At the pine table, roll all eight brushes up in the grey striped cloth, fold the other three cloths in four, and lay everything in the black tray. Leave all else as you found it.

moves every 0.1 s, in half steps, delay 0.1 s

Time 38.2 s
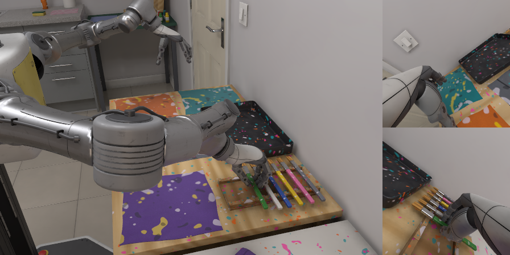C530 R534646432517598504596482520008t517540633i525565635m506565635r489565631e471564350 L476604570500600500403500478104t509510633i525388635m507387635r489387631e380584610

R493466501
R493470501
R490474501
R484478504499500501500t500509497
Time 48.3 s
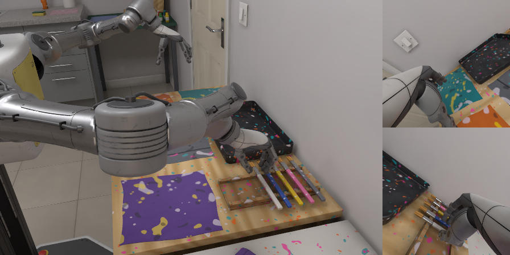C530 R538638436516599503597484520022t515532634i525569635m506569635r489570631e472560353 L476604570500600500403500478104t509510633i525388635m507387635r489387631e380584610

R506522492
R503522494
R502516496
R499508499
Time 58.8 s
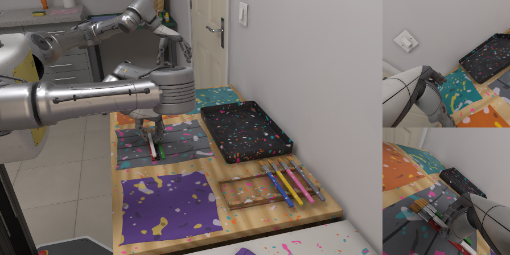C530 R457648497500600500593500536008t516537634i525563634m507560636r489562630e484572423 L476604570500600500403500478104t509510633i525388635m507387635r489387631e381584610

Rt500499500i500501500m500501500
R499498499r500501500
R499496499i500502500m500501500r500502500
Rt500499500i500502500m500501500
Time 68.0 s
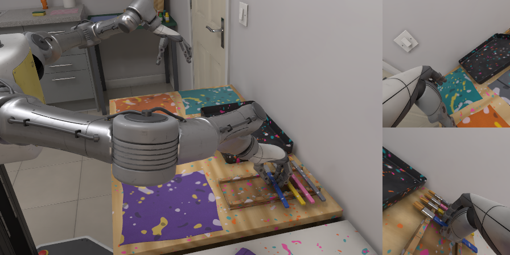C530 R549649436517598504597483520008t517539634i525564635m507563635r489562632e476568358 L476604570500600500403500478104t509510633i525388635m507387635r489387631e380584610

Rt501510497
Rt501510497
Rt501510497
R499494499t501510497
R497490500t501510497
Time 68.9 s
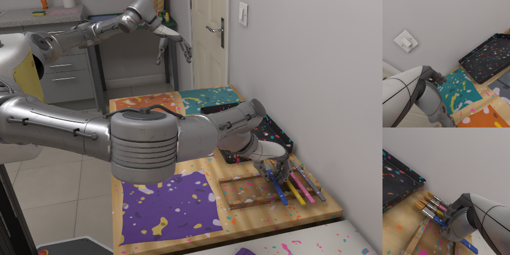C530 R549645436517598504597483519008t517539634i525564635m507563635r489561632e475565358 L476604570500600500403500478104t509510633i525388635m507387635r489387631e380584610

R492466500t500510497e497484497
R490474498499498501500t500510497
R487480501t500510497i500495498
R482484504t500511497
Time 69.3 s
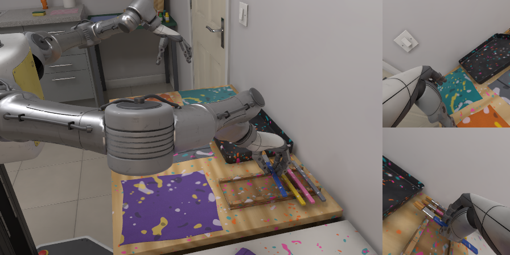C530 R548639436517599504596483520008t517539634i524564635m507563635r489561632e475562357 L476603570500600500403500478104t509510633i525388635m507387635r489387631e380584610

R470486512t500511496
R460486519500500503500t500511496
R447488526t500510496
R438488531498500504500t500510497
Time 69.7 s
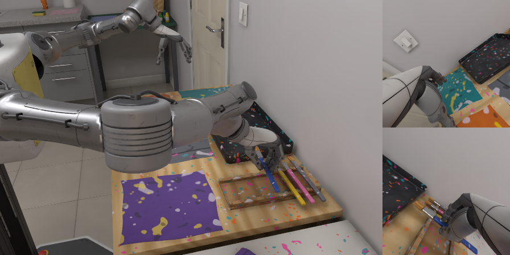C530 R542637438516599504597484520008t517539634i525564635m507563635r489561632e474560356 L476604570500600500403500478104t509510633i525388635m507387635r489387631e380584610

R430490537t500510497
R424492542498498504500t500510497
R421492545498498504500t500510497
R420492546498500504500t500510497
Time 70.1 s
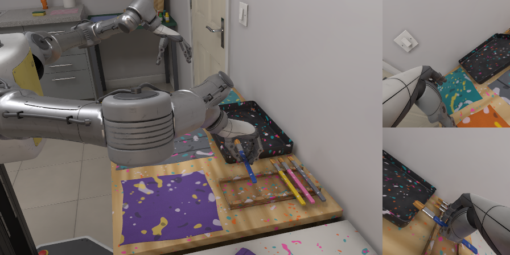C530 R528635446514599503597486521008t517539634i525564635m507563635r489561632e475559358 L476604570500600500403500478104t509510633i525388635m507387635r489387631e380584610

R418494548497500506500t500510497
R420496549498498507500t500511497
R424496548t500511497
R430496545498498504500t500510497
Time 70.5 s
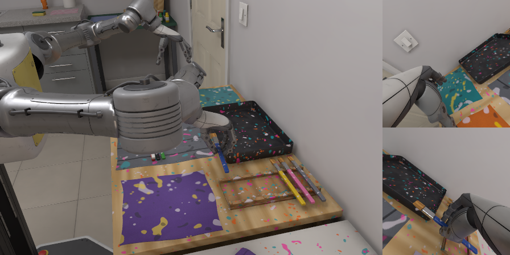C530 R511634455511599502597489521008t517539634i525564635m507563635r489561632e478558365 L476604570500600500403500478104t509510633i525388635m507387635r489387631e380584610

R433498542498498504500t500510496
R435500545498498504500t500510496e519498557
R435500548500498506500t500510497
R432502554500498506500t500510497
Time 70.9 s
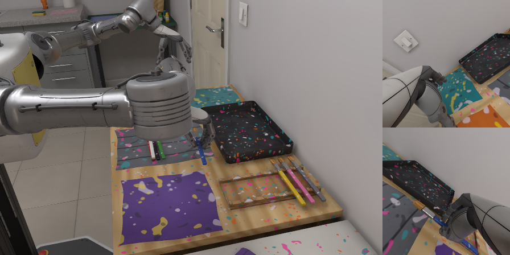C530 R496633465508600501597492523008t517539634i525564635m507563635r489561632e482558376 L476604570500600500403500478104t509510633i525388635m507387635r489387631e380584610

R431504555498498504500t500510497
R429504556498496504500t500511497
R431506558498496504500t500511497
R432506557498496504500t500510497
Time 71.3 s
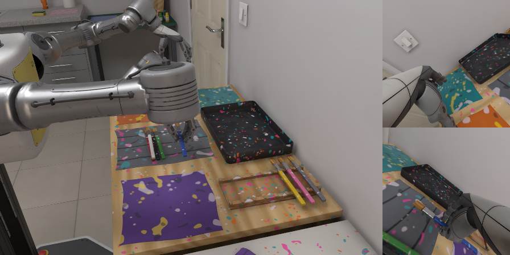C530 R482634477505600501597495524008t517539634i525564635m507563635r489561632e485560392 L476604570500600500403500478104t509510633i525388635m507387635r489387631e380584610

R435508554500496506500t500510497
R441510551500496506500t500510497
R449510546500496503500t500510497
R455508540500496503500t500510497
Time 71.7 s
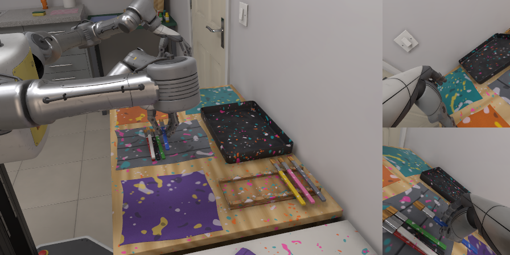C530 R468636489501600500596499527008t517539634i525564635m507563635r489561632e485563410 L476604570500600500403500478104t509510633i525388635m507387635r489387631e381584610

R464510532t500511497
R473510523t500511497
R483512514t500511496
R490516507t500510496
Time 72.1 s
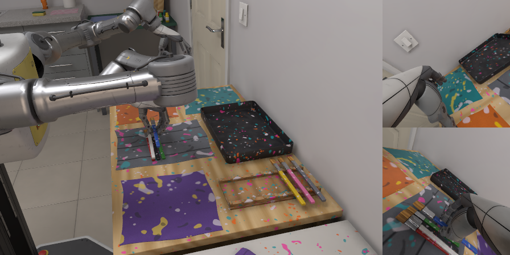C530 R460639496500600499596500529008t517539634i525564635m507563635r489561632e484565420 L476604570500600500403500478104t509510633i525388635m507387635r489387631e381584610

R494520506t500510496
R496522504t500510497
R496520501t500510497
R497516500t500510497
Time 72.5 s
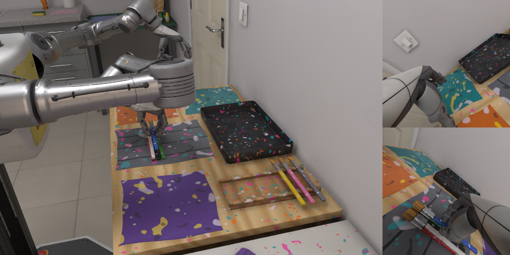C530 R459643498500600500596500529008t517539634i525564635m507563635r489561632e484568423 L476604570500600500403500478104t509510633i525388635m507387635r489387631e381584610

R499510499t500511497
Rt500511497
Rt500510497
Rt500510497
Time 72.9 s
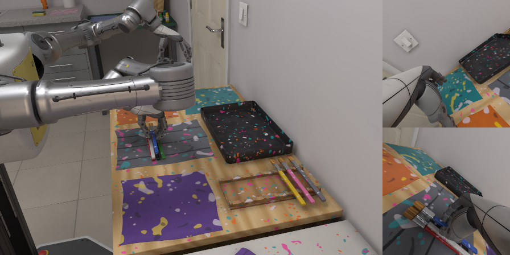C530 R459646498500600500596500529008t517539634i525564635m507563635r489561632e483570424 L476604570500600500403500478104t509510633i525388635m507387635r489387631e381584610

Rt500510496
Rt500511496
Rt500510497
Rt500510497
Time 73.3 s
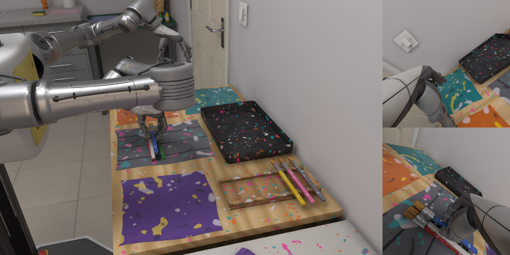C530 R459646498500600500596500529008t517539634i525564635m507563635r489561632e483570424 L476604570500600500403500478104t509510633i525388635m507387635r489387631e381584610

Rt500510497
Rt500511497
Rt500511497
Rt500511497
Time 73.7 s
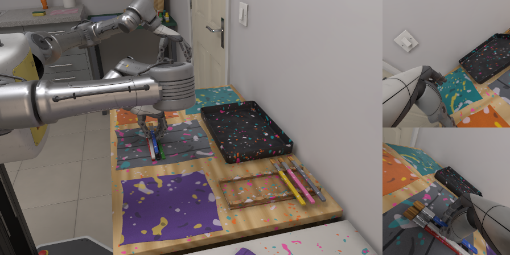C530 R459646498500600500596500529008t517539634i525564635m507563635r489561632e483570424 L476604570500600500403500478104t509510633i525388635m507387635r489387631e381584610

Rt500510496
R500498497t500510496
R501500499t500510496
R503500500t500510497
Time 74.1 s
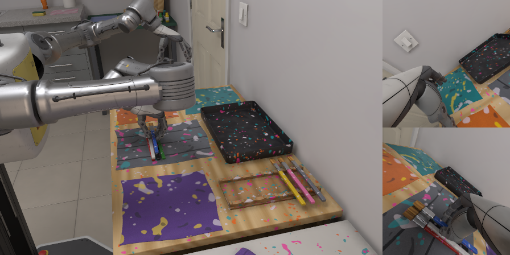C530 R459646498500600500596500529008t517539634i525564635m507563635r489561632e484570424 L476604570500600500403500478104t509510633i525388635m507387635r489387631e381584610

R503502500t500510497
R500502500500498500500t500510497
R500500500t500511497
Rt500511497
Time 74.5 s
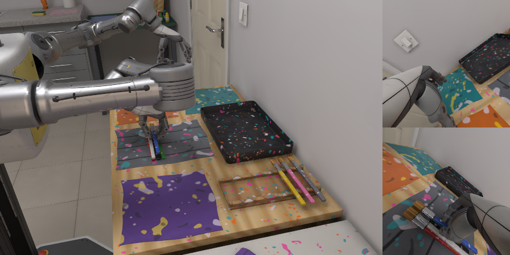C530 R460646499500600499596500530008t517539634i525564635m507563635r489561632e484570424 L476604570500600500403500478104t509510633i525388635m507387635r489387631e381584610

Rt500511497
Rt500510497
Rt500510497
Rt500508498i499496499m500499500
Rt500503499i500499500r500499500
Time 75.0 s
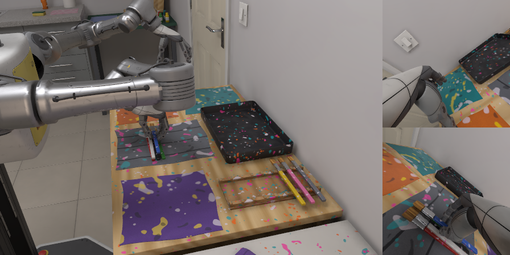C530 R460646499500600500596500530008t517539634i525564635m507563635r489561632e484570424 L476604570500600500403500478104t509510633i525388635m507387635r489387631e381584610

Rt500499500i500501500m500501500r500501500
R499498499
Ri500501500m500501500r500501500
Rt500499500i500501500m500501500r500502500
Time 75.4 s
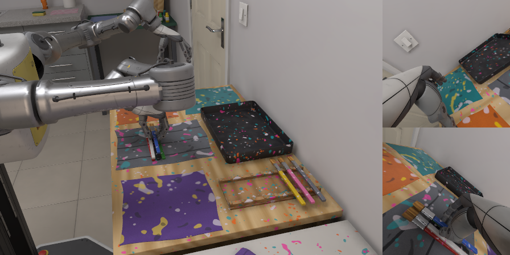C530 R460646499500600500596500530011t516537634i525565635m507564635r489562632e484570424 L476604570500600500403500478104t509510633i525388635m507387635r489387631e381584610

Rt500497500i500503500m500503500r500503500
Rt499495500i500505500m500505500r500506500
Rr500507500
Ri500502500m500503500
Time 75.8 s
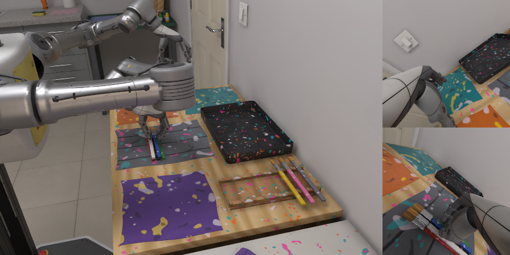C530 R460646499500600500596500530016t516535634i525568635m507567635r489565632e484570424 L476604570500600500403500478104t509510633i525388635m507387635r489387631e381584610

hold
Rt500499500
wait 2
R500492497
R502484496
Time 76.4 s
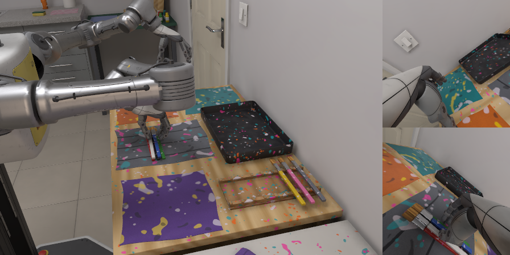C530 R460646499500600500596500530022t515532634i525570635m507569635r489571632e484570424 L476604570500600500403500478104t509510633i525388635m507387635r489387631e381584610

R502476493
R503472492
R503472492
R504474490
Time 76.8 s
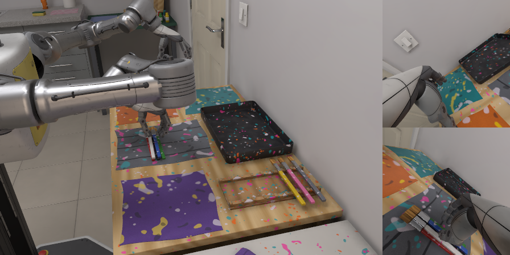C530 R461642498500600500596500530022t515532634i525570635m507569635r489571632e484567422 L476604570500600500403500478104t509510633i525388635m507387635r489387631e381584610

R512478486
R517484481501502499500
R526488472
R535488467501502499500
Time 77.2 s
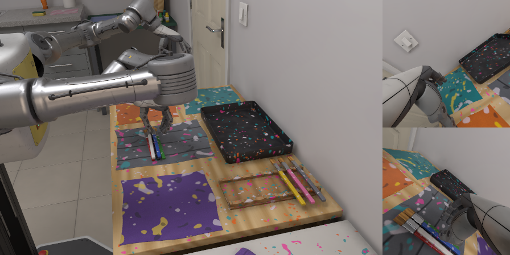C530 R463638496500600500596500529022t515532634i525570635m507569635r489571632e485564418 L476604570500600500403500478104t509510633i525388635m507387635r489387631e381584610

R546488459500504497500
R552490453502504496500e503496436
R558490450502504496500e502496426
R562490446502504496500
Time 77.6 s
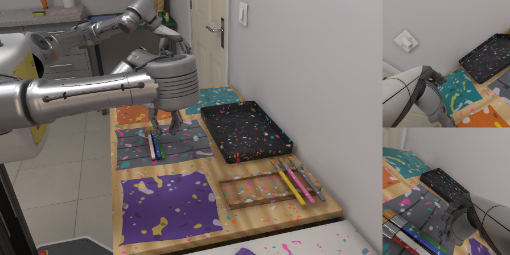C530 R473636488502600501596498527022t515532634i525570635m507570635r489571632e486562406 L476604570500600500403500478104t509510633i525388635m507387635r489387631e381584610

R566492445502504496500
R568492443502504496500
R571494444502504496500
R569494445502504496500
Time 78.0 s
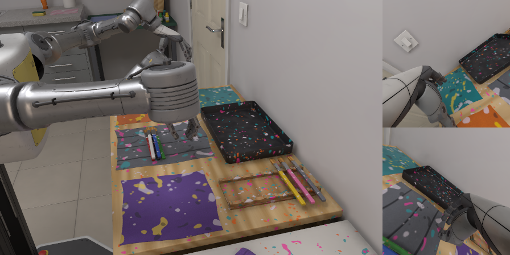C530 R487634477505600502597495524022t515532634i525570635m507570635r489571632e485560390 L476604570500600500403500478104t509510633i525388635m507387635r489387631e381584610

R568496449502504496500
R565496452500504494500
R568498452500502494500
R569500453502500496500
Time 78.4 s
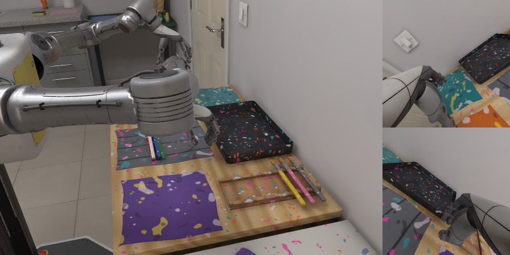C530 R504633465508600502597492521022t515532634i525570635m507570635r489571632e481558374 L476604570500600500403500478104t509510633i525388635m507387635r489387631e380584610

R575502451502502496500
R579502449503502494500
R583504448503502494500
R586504448
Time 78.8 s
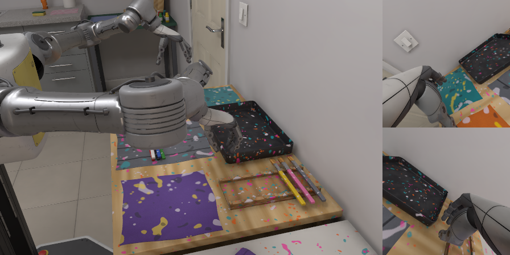C530 R518634457510599503597489521022t515532634i525570635m507570635r489571632e479559367 L476604570500600500403500478104t509510633i525388635m507387635r489387631e380584610

R586506451500500494500
R585506452502500493500
R579506455502500493500
R573508458
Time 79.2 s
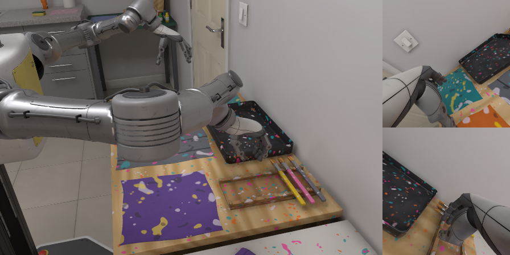C530 R537636447513599503597486521022t515532634i525570635m507570635r489571632e477561362 L476604570500600500403500478104t509510633i525388635m507387635r489387631e380584610

R563510465502502496500
R552510470
R539510477
R527512482500500497500
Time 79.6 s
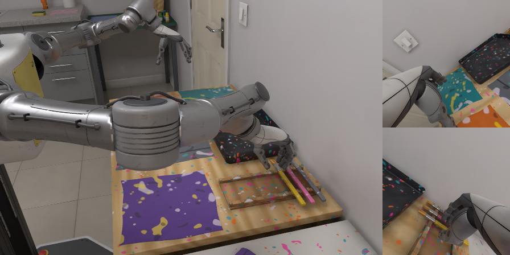C530 R552638440515599504597484520022t515532634i525570635m507570635r489571632e477563361 L476604570500600500403500478104t509510633i525388635m507387635r489387631e380584610

R516516488
R507520493
R502520496
R500516497
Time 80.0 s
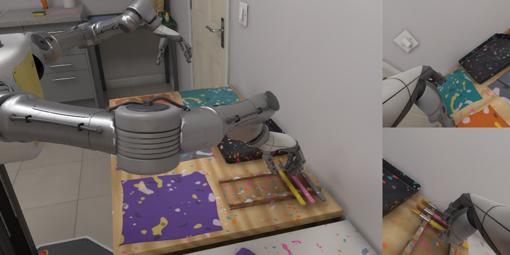C530 R556642437516599504597483520022t515532634i525570635m507570635r489571632e477566361 L476604570500600500403500478104t509510633i525388635m507387635r489387631e380584610

R500510497
hold
hold
hold
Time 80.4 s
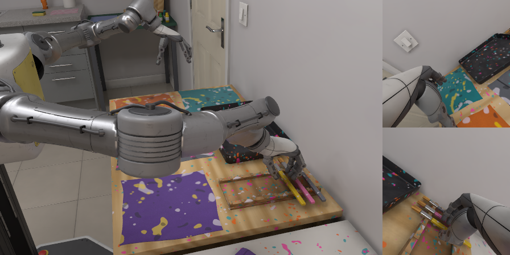C530 R556644437517599504597483520022t515532634i525570635m507570635r489571632e477567362 L476604570500600500403500478104t509510633i525388635m507387635r489387631e380584610

R497500500
R497504500
R499508499
R499510499
R497510500
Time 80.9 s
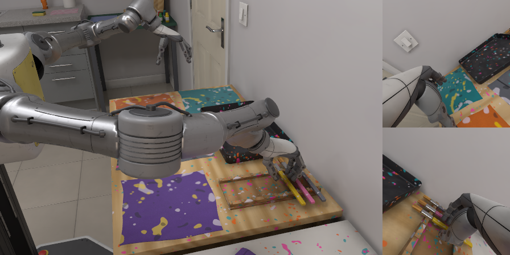C530 R557646437517599504597483520022t515532634i525570635m507570635r489571632e477568362 L476604570500600500403500478104t509510633i525388635m507387635r489387631e380584610

R497510500
R499510501
R497510500
R497510500
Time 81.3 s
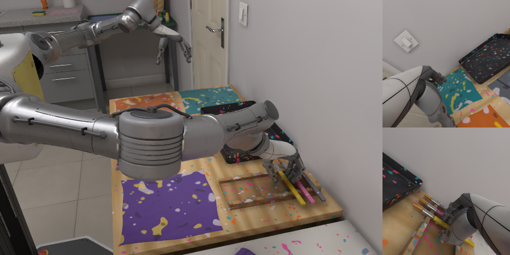C530 R556648437517599504597483520022t515532634i525570635m507570635r489571632e478569362 L476603570500600500403500478104t509510633i525388635m507387635r489387631e380584610

hold
hold
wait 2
R500498500500498497500t500503500i500498500m500497500r500497500
R501498499t500503499i499500500m499500500r500494500
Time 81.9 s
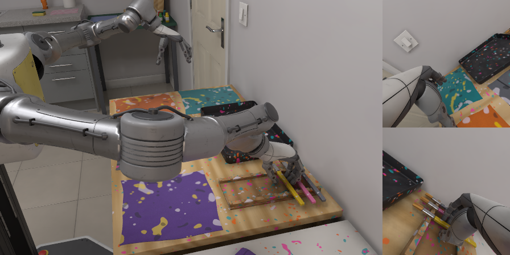C530 R556649437517599504597483520022t515532634i525570635m507569635r489571632e478570363 L476604570500600500403500478104t509510633i525388635m507387635r489387631e380584610

R501498499t501507498i500497499m500499499
R501498499t500502500i500499500m500498500r500498500
R500498500t500502501i500497501m500496501r500498500
Ri500498501
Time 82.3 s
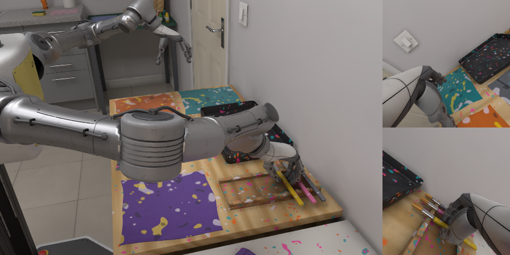C530 R557649437518598504596482521015t516537633i525568635m507568634r489565632e478570363 L476604570500600500403500478104t509510633i525388635m507387635r489387631e380584610

Rt500503500i500496500m500496500r500497500
R499498499t501505500i500494500m500494500r500495500
Rr500494499
Rt500501500i500499500m500499500
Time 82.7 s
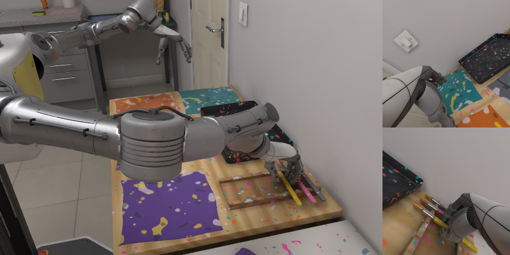C530 R557649437518598504596482521010t516537634i525564636m506563636r489563632e478570363 L476604570500600500403500478104t509510633i525388635m507387635r489387631e380584610

Rt501506497i500498498m500500498r500498499
Rt501511496i499496498m500499498
Rt501513496i499495498m500498499
Rt501512496m500497499
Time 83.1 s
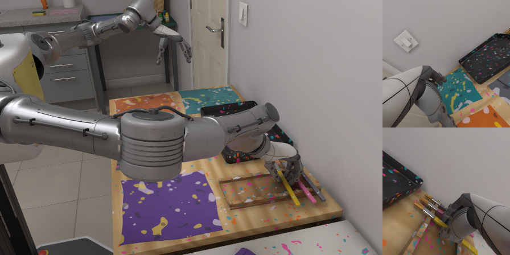C530 R557649437518598504596482521009t516538634i525563635m506562635r489560631e478570363 L476604570500600500403500478104t509510633i525388635m507387635r489387631e380584610

Rt501511497i499494498
Rt501511497
Rt501511497
Rt501511497
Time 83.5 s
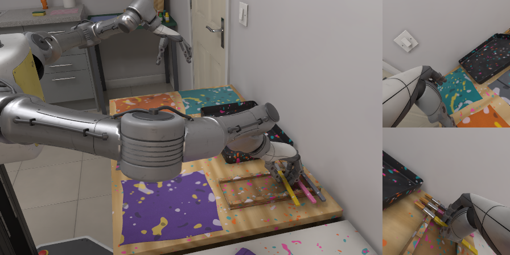C530 R557649437518598504596482521008t517539634i524564635m507562635r489561632e478570363 L476604570500600500403500478104t509510633i525388635m507387635r489387631e380584610

Rt501511497
Rt501511497
Rt501511497
Rt501511496
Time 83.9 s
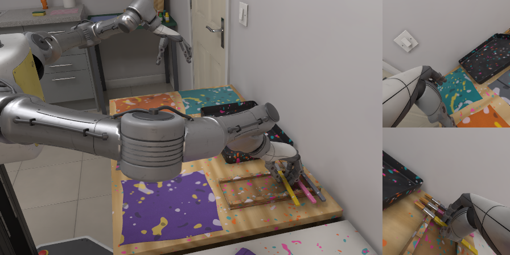C530 R557649437518598504596482521008t517539634i524564635m507562635r489561632e478570363 L476604570500600500403500478104t509510633i525388635m507387635r489387631e380584610

R499492499t501511496
R497486500t500511496
R494478500t500511497
R493472498t500511497
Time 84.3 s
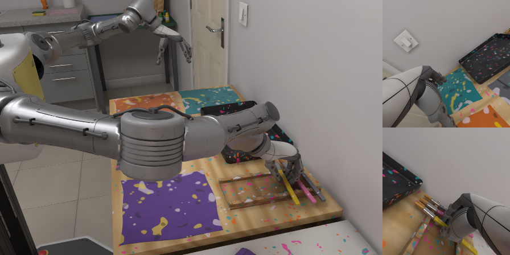C530 R557647437518598504596482520008t517539634i524564635m507562635r489561632e478569363 L476604570500600500403500478104t509510633i525388635m507387635r489387631e380584610

R493466498t500511497
R493466498t500511496
R492470500t500511496
R490476501t500511496
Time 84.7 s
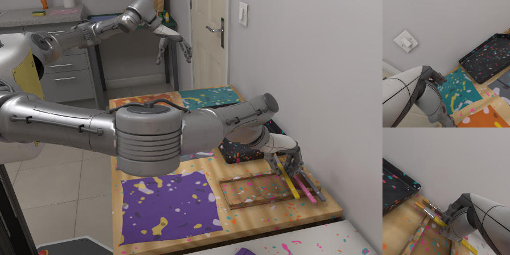C530 R556641437518598504596482520008t517539634i524564635m507562635r489561632e477566361 L476604570500600500403500478104t509510633i525388635m507387635r489387631e380584610

R484480504t500511497
R476486507t500511497
R463488513500500503500t500511497
R451488522t500511496
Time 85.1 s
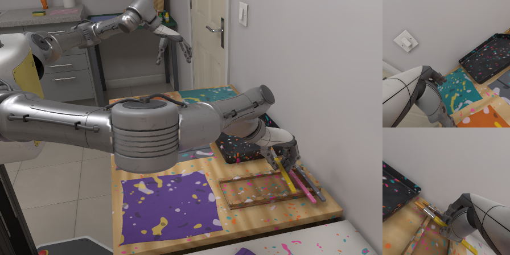C530 R553637438518598504596482520008t517539634i524564635m507562635r489561632e476563360 L476604570500600500403500478104t509510633i525388635m507387635r489387631e380584610

R440488530498500504500t500511496e503484509
R433490534498500504500t500511496
R424490539498500504500t500511497
R418492542498500504500t500511497
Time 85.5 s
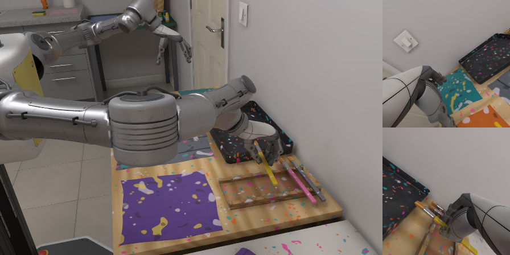C530 R541635444516599503597484521008t517539634i524564635m507562635r489561632e476560360 L476604570500600500403500478104t509510633i525388635m507387635r489387631e380584610

R416492545498498507500t500511497
R415492548498498507500t500511496
R417494549t500511496
R418494548500500506500t500511496
